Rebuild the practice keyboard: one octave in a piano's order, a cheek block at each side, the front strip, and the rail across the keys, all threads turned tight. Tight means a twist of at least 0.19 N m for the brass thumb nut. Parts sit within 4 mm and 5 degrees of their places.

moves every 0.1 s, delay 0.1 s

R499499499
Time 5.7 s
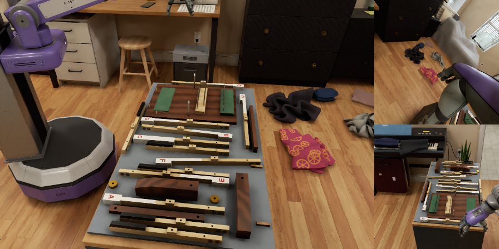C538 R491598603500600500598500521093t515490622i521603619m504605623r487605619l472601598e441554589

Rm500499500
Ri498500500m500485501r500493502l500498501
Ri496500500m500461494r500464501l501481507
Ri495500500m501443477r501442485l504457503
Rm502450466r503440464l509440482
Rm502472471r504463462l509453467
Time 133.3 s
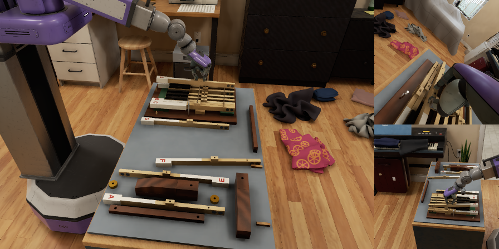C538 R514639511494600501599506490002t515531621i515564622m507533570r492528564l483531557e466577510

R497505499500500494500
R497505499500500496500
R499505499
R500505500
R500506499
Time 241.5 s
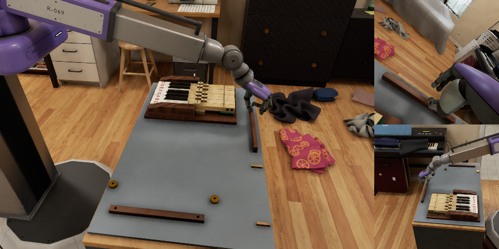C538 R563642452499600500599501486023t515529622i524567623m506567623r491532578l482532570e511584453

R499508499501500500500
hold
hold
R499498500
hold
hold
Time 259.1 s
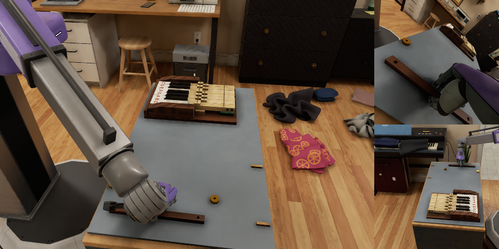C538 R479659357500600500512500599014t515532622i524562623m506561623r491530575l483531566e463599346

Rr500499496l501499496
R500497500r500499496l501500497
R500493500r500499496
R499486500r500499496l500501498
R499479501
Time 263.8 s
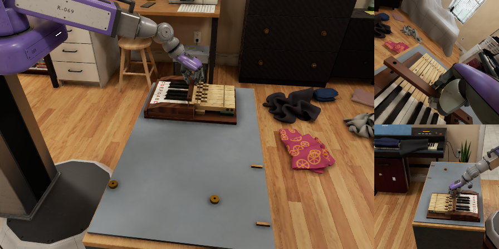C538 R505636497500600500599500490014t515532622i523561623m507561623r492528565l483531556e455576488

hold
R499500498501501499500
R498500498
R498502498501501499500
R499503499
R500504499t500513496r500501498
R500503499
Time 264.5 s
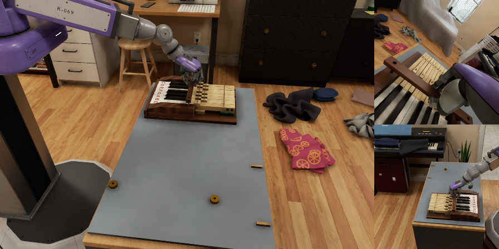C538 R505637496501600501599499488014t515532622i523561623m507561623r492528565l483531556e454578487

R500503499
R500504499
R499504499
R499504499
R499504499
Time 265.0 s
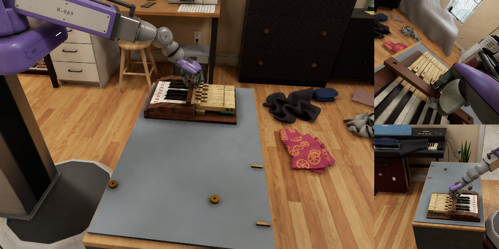C538 R505640496501600501599499488014t515531622i523561623m507561623r492529564l483531556e455580488

R500504499
R500504499
R500504499
R499503499
R499503499
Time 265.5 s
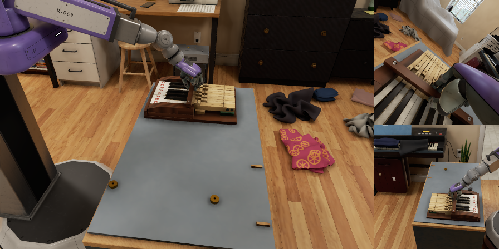C538 R505642496501600501599499488014t515531622i523561623m507561623r492529564l483531556e455582488

hold
R500500499
hold
hold
Rt500510497i500496499m499495498
Rt500504499i500499500m500498499r500500499
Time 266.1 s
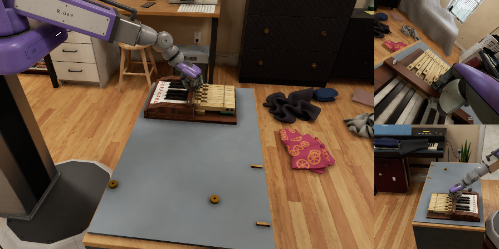C538 R505643496501600501599499488014t515531622i523561623m507561623r492529564l483531556e455583488

Rt500499500i500501500m500501500r500500501l500500501
Rr499500500l499500500
Rt500499500i500501500m500501500r500500499l500500499
Ri500501500m500501500r500500499l501500500
Rt500497500i500503500m500503500l501500500
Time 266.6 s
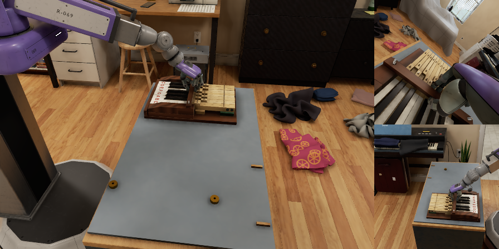C538 R505643496501600501599499488018t515529622i524562623m506562623r492529564l483531556e455583487

hold
Rt500499500i500503500m500503500r500500502l500500502
Rt500501500r499501507l500500505
Rr499501506l500500510
Rt500502500l500499508
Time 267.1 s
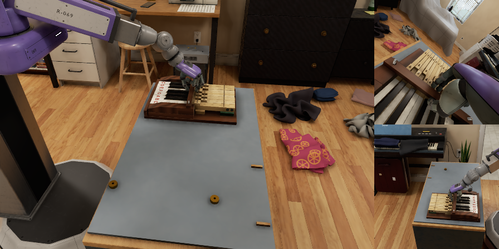C538 R505643496501600501599499488023t515527622i524566623m507566623r492529569l483531559e455583488

Rr500501503l500501507
Rr500501503l500501505
Rr500501503l500502505
Rt500499500i500501500m500501500r500501503l500501502
R499495499t500496500i500505500m500504500r500500502l500501502
R500491498t500495500m500505500l500501502
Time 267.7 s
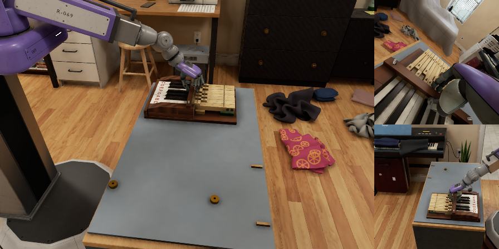C538 R505643496501600501599499488023t515529622i524566623m507566623r492531576l482532569e455583488

R504486495500499500500
R510482489500497500500
R519483478500495500500
R527486467500493500500
R533492455500490500500
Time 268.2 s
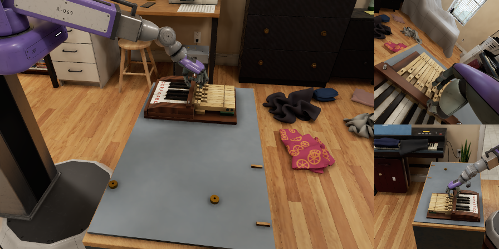C538 R509637492501600501600499492032t515524623i524571623m507571623r492531578l482532570e458577483

R535497447500489500500
R533499441500488500500
R529499438499488500500
R524499435499489499500
R519499434499489499500
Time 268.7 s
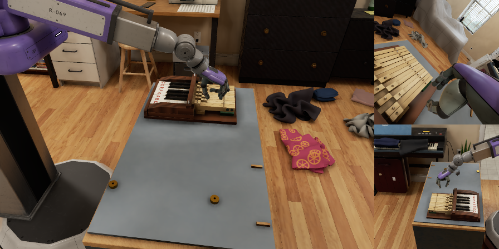C538 R527635464500600501599500512032t515524623i524571623m507571623r492531578l482532570e476576456

R513499433499489500500
R508499433499489500500
R504499431499489500500
R500499431500490500500
R495499431499490500500
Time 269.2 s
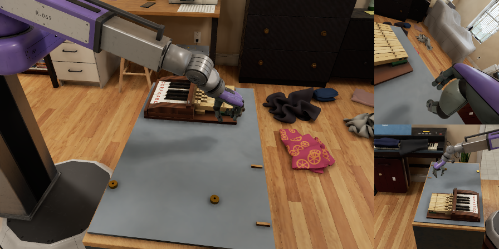C538 R534635429500600501595500531032t515524623i524571623m507571623r492531578l482532570e485577422

R491499432499490500500
R487499433499491500500
R483500433499491500500
R480501437499491500500
R479502441500492500500
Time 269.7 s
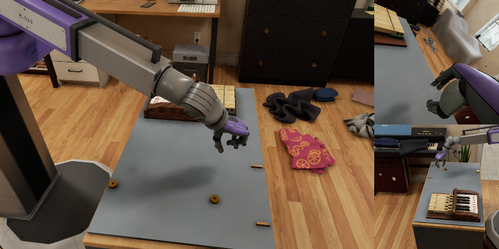C538 R529635393501600500588499548032t515524623i524571623m507571623r492531578l482532570e484577388

R481507450500494501500
R484514463499495501500
R489520478
R494521489
R498517496
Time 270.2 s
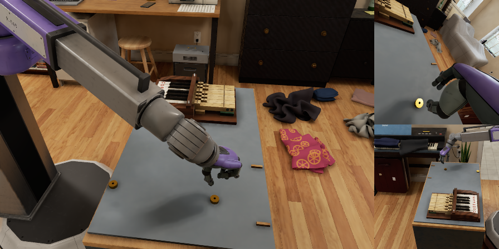C538 R520641370500600500582500557032t515524623i524571623m507571623r492531578l482532570e480583366

R499512499500500500500
R500505501
hold
hold
hold
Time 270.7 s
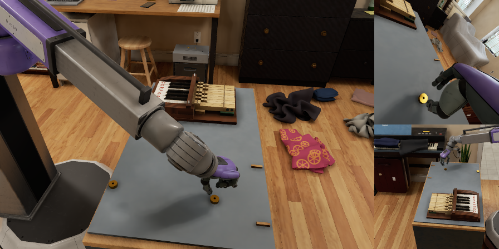C538 R520646369500600500582500557032t515524623i524571623m507571623r492531578l482532570e480588365

R499499500
hold
R499499501
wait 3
R498509500
R497519500
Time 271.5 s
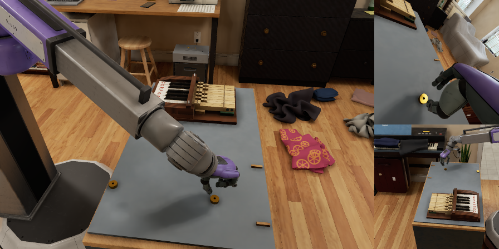C538 R520646369500600500582500557032t515524623i524571623m507571623r492531578l482532570e480588365

R498521500
R499518500
R500515500
R500514500
R499511500
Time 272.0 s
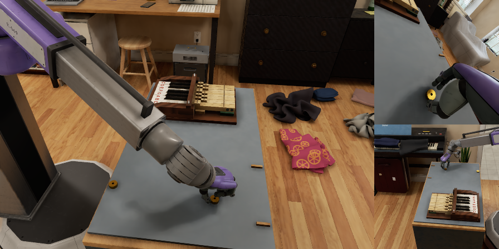C538 R519657369500600500582500557032t515524623i524571623m507571623r492531578l482532570e480596365

R499506500
hold
R500500500
Rt500500499
hold
Rt500504500i500499500m500497500
Rt500508500i500495500m500494500
Rt500510500i500492500m500491500
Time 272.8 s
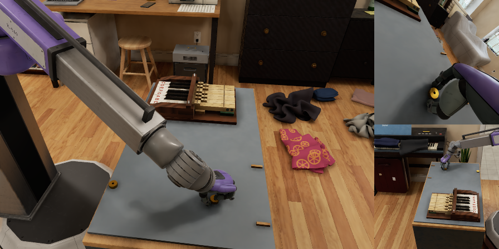C538 R519659369500600500582500557032t515524622i524571623m507571623r492531578l482532570e480599364

Rt500506500i500494500m500494500
Rt500505500i500495500m500494500
Rt500503499i500498500m500498499
Rt501508497i499497499m500497498r500500498l501500499
Rt501513496i499495499m499495498r500499496l501499496
Rt501514496i499494499m499494498l502499496
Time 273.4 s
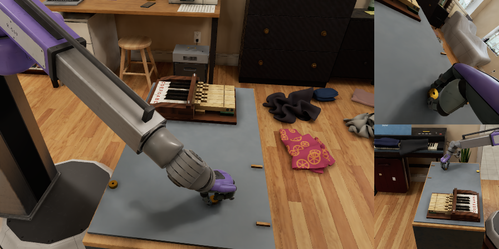C538 R519659369500600500582500557019t515529622i524563623m507563623r492531578l482532570e480599364

Rt501513496r500499496l502499496
Rt501513496i499493499m500494498r500499496l502500496
Rr500499496l501499496
Rr500499496l501499496
R499499500r500499496l500499496
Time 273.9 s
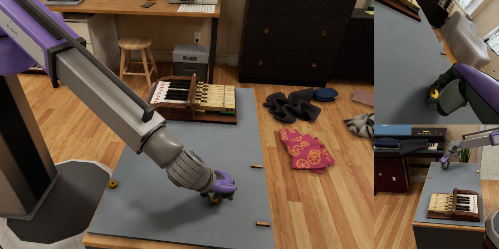C538 R519659369500600500582500557017t515530622i524563623m506562623r492530572l484531563e480599364

R499496500r500499496
R499491500r500499496l500500498
R500483501r500500496l500501498
R500476501
R499469500
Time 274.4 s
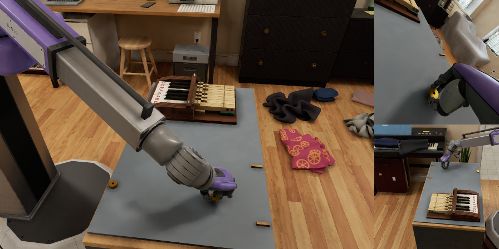C538 R519656369500600500582500557017t515530622i524563623m506562623r492528567l483530558e480596365

R499464500500499500500r500500497
R499464502
R500466506500497500500
R501472515500493500500
R503477526500488500500
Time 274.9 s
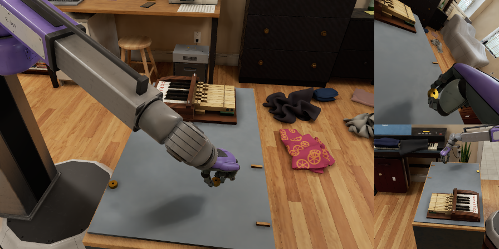C538 R519639370500600500581500559017t515530622i524563623m506562623r492528564l483531557e479581366

R503486540500482500500
R504492551500476500500
R502497557501472500500
R499499561501469500500
R496500562501467500500
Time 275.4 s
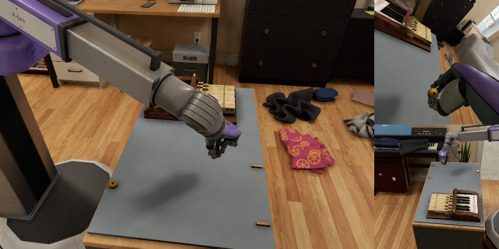C538 R521632392500600499556500583017t515530622i524563623m506562623r492528564l483531557e487575380

R493500563500466501500
R490500561500464501500
R487499561501462500500
R484500559501461500500
R482500557501460501500
